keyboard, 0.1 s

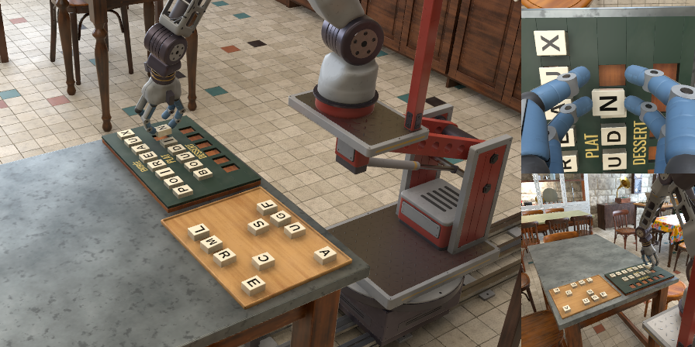R -226 866 1662, -12 95 28, 84 -5 55, 34, tips 18 -25 146, 18 25 146, -18 26 146, -18 -26 147. Base. Camera 936, 2 52 85, 100 -4 0

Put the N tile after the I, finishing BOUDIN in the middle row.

> a2 f6 w6
